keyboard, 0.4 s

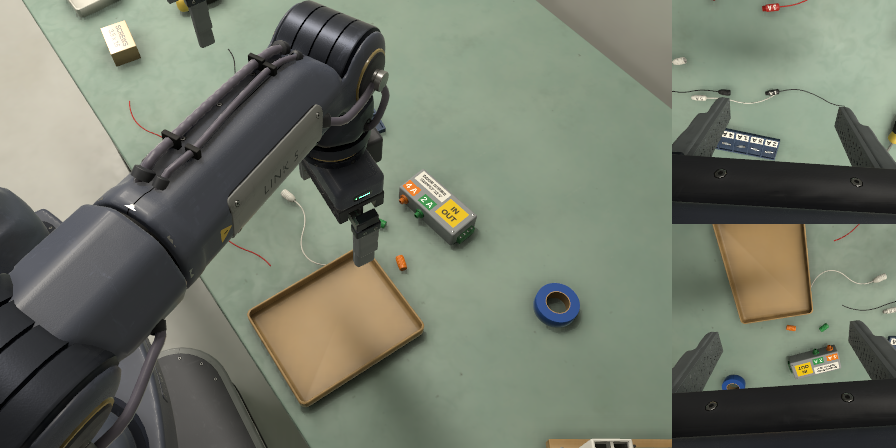R -23 586 356, -1 100 1, -47 -1 88, 110. L -220 609 679, 0 100 -1, -53 1 85, 91. Camera 1691, -3 87 50, 100 4 0

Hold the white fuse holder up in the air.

R> d6 f16 w28 i2 e14 j5 x26 L> d23 f23 s13 k5 q14 j1 x37
